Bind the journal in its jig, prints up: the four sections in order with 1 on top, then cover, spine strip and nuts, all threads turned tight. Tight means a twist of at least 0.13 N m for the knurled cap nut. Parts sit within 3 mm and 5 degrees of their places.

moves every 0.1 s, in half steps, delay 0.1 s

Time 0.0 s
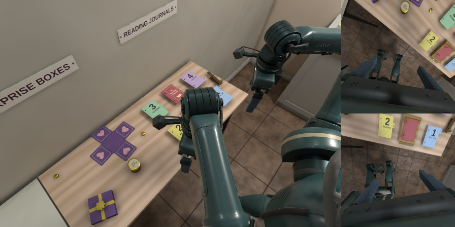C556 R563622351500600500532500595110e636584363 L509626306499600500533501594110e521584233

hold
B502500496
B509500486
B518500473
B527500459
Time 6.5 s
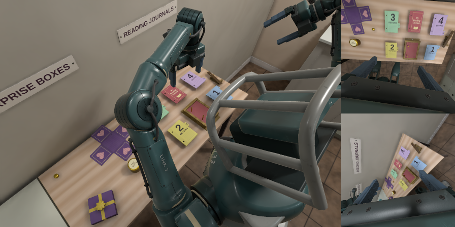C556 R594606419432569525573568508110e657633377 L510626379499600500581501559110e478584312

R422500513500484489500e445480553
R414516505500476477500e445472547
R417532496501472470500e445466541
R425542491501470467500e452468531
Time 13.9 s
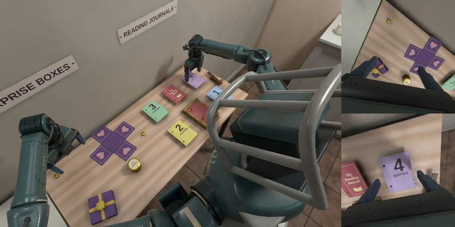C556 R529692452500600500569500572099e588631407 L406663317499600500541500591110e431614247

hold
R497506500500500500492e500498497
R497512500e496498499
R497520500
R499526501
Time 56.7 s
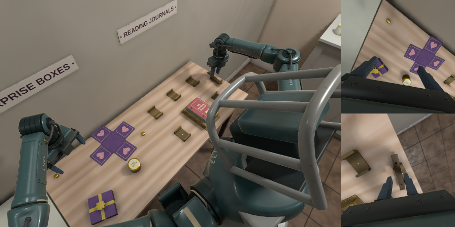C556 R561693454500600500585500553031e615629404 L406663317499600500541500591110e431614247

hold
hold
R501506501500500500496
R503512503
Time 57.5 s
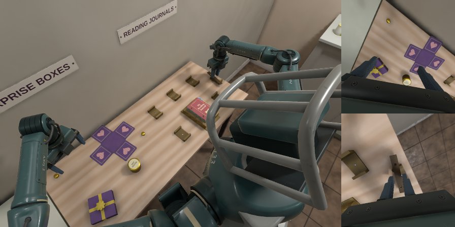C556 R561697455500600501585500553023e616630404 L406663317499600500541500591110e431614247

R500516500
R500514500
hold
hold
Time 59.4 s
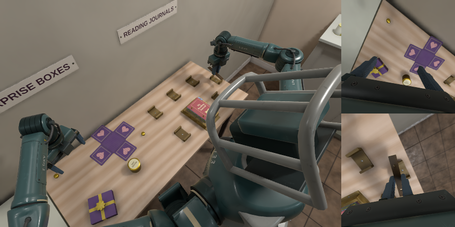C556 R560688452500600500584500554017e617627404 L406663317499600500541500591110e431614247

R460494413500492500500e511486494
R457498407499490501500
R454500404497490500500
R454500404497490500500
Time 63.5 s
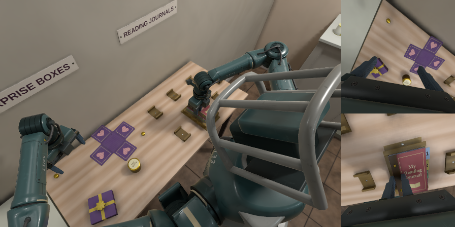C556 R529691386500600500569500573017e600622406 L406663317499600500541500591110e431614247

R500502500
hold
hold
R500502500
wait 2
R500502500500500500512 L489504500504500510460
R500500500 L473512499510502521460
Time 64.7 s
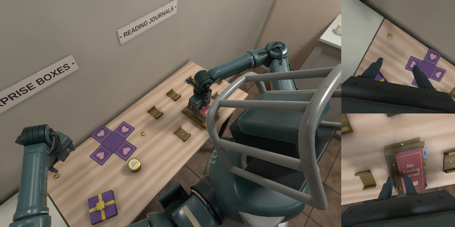C556 R529688386500600500569500573029e600621406 L394669316481598508543500590076e431619242

R513434518500504500500 L412548487501506501462
R527440535500508500521 L416550488500506500500
R543456559499512499500 L433560491500504500500
R554472576499514499500 L456568496500504500500
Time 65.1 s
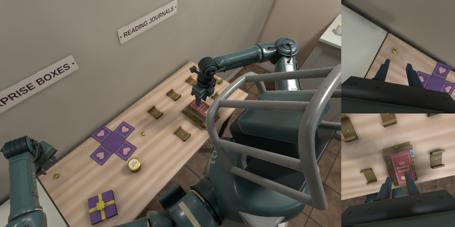C556 R533675391499600501572500570040e605617404 L376679313481598510546500589040e429622245

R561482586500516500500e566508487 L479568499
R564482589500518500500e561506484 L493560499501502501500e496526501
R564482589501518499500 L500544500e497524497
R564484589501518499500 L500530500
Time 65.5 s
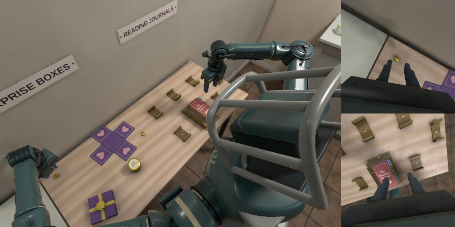C556 R546671409499600500580501560050e619618401 L372693313481598510548500588034e428626248

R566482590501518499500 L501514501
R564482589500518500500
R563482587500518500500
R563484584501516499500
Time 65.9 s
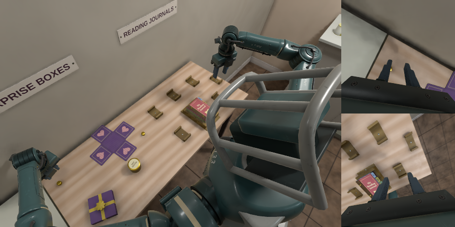C556 R560667428499600500587501550050e627621399 L372695313481598510548500588034e427628248

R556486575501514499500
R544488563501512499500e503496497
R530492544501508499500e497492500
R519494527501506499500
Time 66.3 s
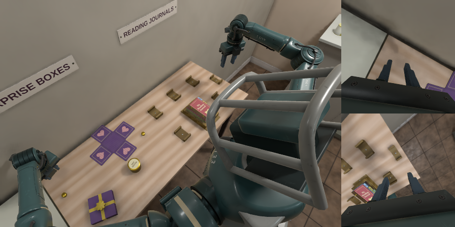C556 R570664443500600500591500541050e629622398 L372695313481598510548500588034e427628248

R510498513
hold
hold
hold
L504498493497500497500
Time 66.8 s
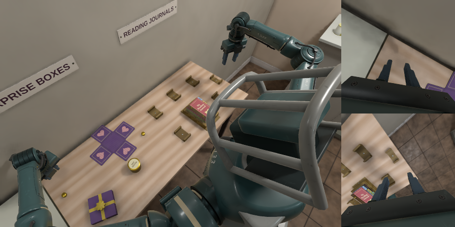C556 R572664446500600500592500539050e629621398 L372695313481598510548500588034e427628248

L511496483494500492500
L521492467494500489500
L529490456496498490500
L534494449496496490500
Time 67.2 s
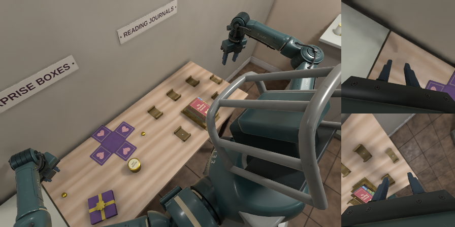C556 R572664446500600500592500539050e629621398 L375695309486599507548500588034e428628246

L534502446494494489500
L532510450494492489500
L531516455494492489500
L522514466496492490500
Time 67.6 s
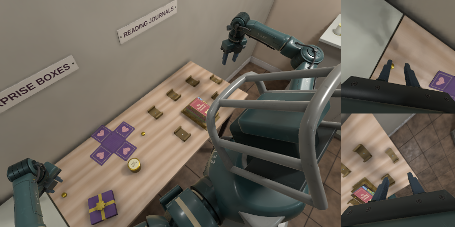C556 R572664445500600500592500539050e629621398 L382695298493600504544500590034e430630237

L515510479494494492500
L507504490
L503502497499500496500
hold
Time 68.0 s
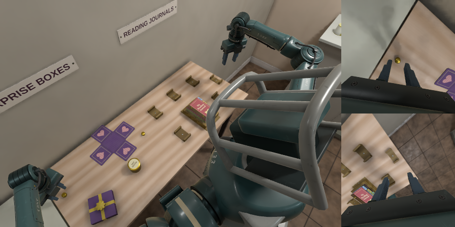C556 R572664445500600500592500539050e629621398 L386697293498600500540501592034e431631234

L500500500500500500500
hold
hold
hold
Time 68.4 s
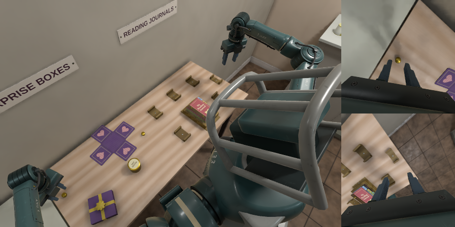C556 R572664445500600500592500539050e629621398 L386697293499600500540500591034e431631234

L500508500500500500496
L501518499
L503528497
L503530497
L501528499
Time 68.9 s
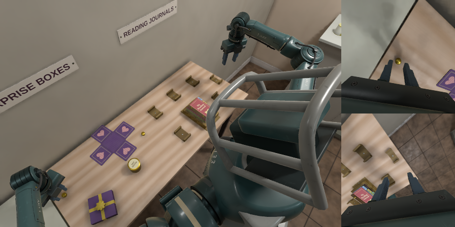C556 R572664445500600500592500539050e629621398 L386700293499600500540500591030e431632234

L500522500
L501518501
L500514500
hold
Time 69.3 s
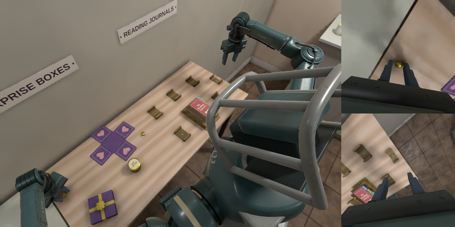C556 R572664445500600500592500539050e629621398 L386705293499600500540500591030e431633234

L500502500
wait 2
L500502500
L500504500
L500504500
L500506500
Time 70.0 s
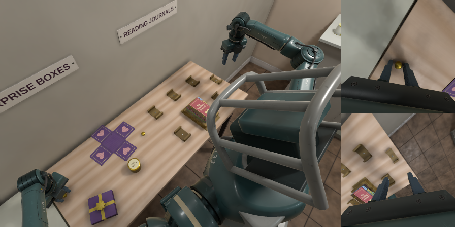C556 R572664445500600500592500539050e629621398 L386706293499600500540500591030e431633235

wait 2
L497502500
L497496500500500500494
hold
L499496501
hold
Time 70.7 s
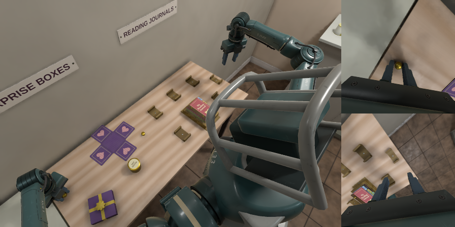C556 R572664445500600500592500539050e629621398 L386706293499600500540501591024e431633235

hold
L500500500500500500485
hold
hold
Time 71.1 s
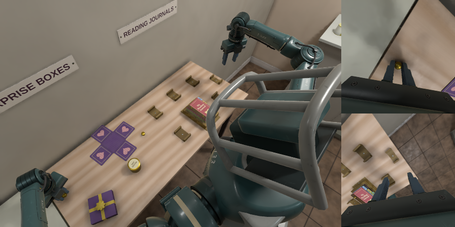C556 R572664445500600500592500539050e629621398 L386706293499600500540501591018e430633235

hold
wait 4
L500486500500498500500
L500470500500496500500
L500440500501492499500
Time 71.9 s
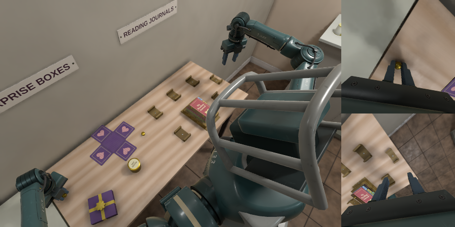C556 R572664445500600500592500539050e629621398 L386705293499600500540501592017e431633235

L503418500500490500500e506480491
L507408504500486500500
L516412510500482500500
L536438524499474499500
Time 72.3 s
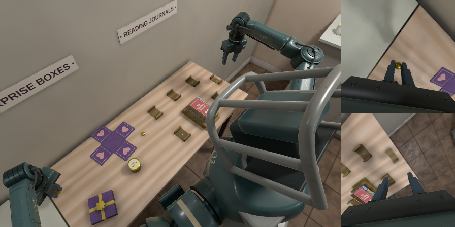C556 R572664445500600500592500539050e629621398 L386689293499600500533500594017e432630233

L554466539499468499500
L567488549499464499500
L571496550500462500500
L573498552500460500500
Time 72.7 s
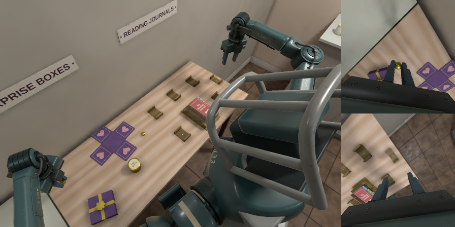C556 R572664445500600500592500539050e629621398 L396680301499600499511501599017e431628234

L571498553501462499500
L574498553501462499500e493482530
L574498553501462499500e493478535
L573498552500460500500e493476541
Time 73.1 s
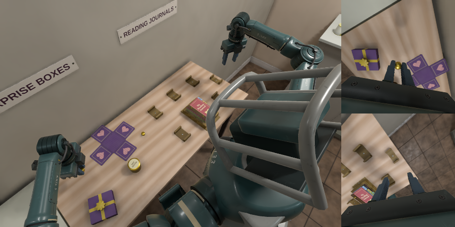C556 R572664445500600500592500539050e629621398 L412680312499600499484500599017e430625239

L573498552499460499500e493478544
L573498552501460499500e496474547
L574498553501462499500e498474551
L574498553500462500500
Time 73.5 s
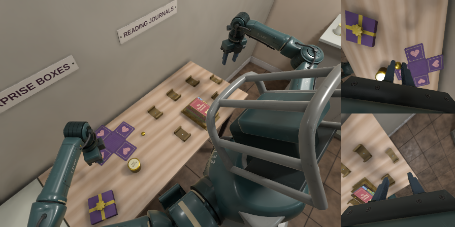C556 R572664445500600500592500539050e629621398 L427679323499600499456501590017e429620249

L574498553500462500500
L571498553501460499500
L571498553501460499500
L574498553501462499500
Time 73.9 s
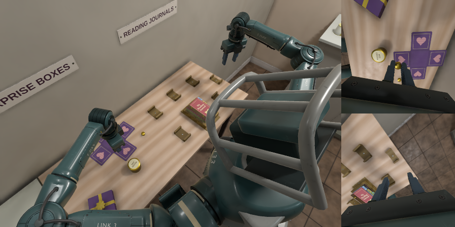C556 R572664445500600500592500539050e629621398 L442679334499600499433500574017e429615262

L574498553500462500500e516472572
L573496552500462500500e522472572
R500500500 L573496552500460500500e526476573
L574498553501460499500e529482573
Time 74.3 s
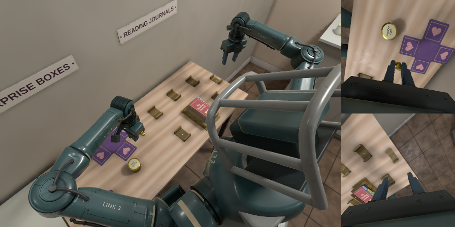C556 R572664445500600500592500539050e629621398 L458678345499600499415500553017e432610277

L573498552501462499500e533482572
L573498552501462499500
L573498552500462500500
L574498553500462500500
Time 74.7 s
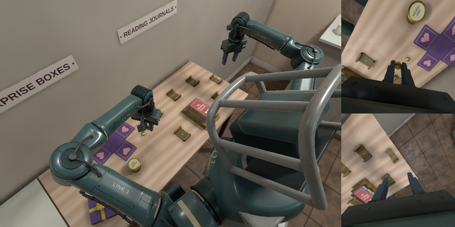C556 R572664445500600500592500539050e629621398 L473678356500600499404500527017e439606292

L574498553500462500500
L573496552500460500500
L573498552501460499500
L574498550501462499500
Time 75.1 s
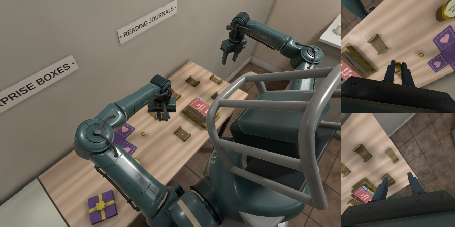C556 R572664445500600500592500539050e629621398 L489677368500600499400500499017e450604307

L573498552500462500500e565494556
L574496553500462500500e571496553
L574498553500462500500e573502549
L573498552501462499500
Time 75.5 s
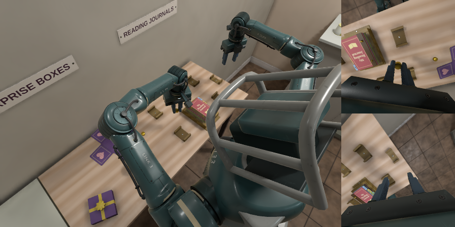C556 R572664445500600500592500539050e629621398 L504677379500600499404500471017e463603319

L571498550501462499500
L564498543500466500500
L550500535500472500500
L528504522500472500500
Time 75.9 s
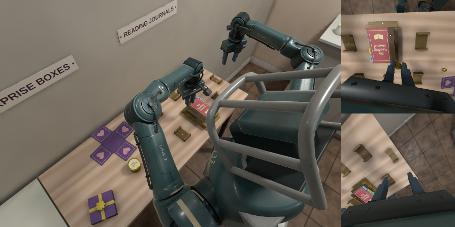C556 R572664445500600500592500539050e629621398 L519676389500600499416500446017e479606328

L510508510500474500500
L501516501500482500500
L500520500501488499500
L500516500500466500500
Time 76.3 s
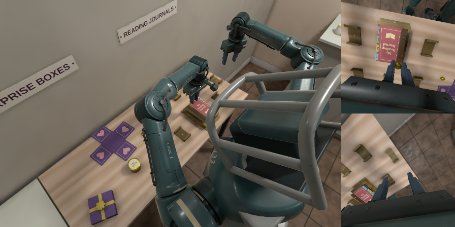C556 R572664445500600500592500539050e629621398 L522678392501600499427500432017e483607331

L500506500500440500500
L500500500500452500500
hold
hold
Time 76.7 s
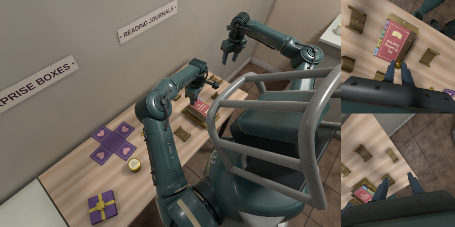C556 R572664445500600500592500539050e629621398 L523680392501600500450500413017e484607331

hold
L500500500500454500500
L500500500499408501500
L500498500499388501500e508488497
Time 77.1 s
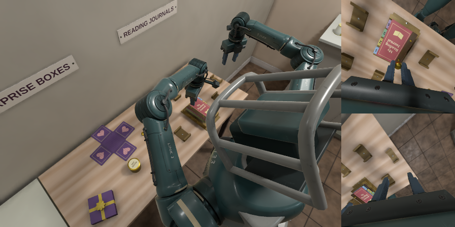C556 R572664445500600500592500539050e629621398 L522680392501600500462500408017e484606330

L500500500500394500500
L500500500500432500500
L500500500500474500500
hold
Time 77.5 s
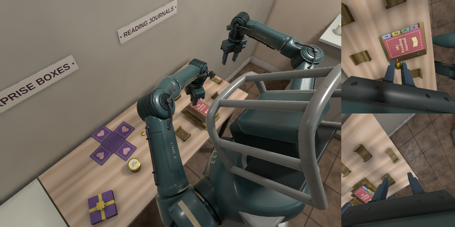C556 R572664445500600500592500539050e629621398 L522680392501600501530501404017e487603330

hold
hold
L499506501
L497516500
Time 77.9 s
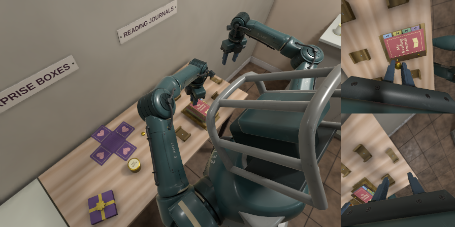C556 R572664445500600500592500539050e629621398 L522680392501600501531501405017e487603330

L494526500
L493532501e489524509
L494530503e486528509
L497524500e489522506
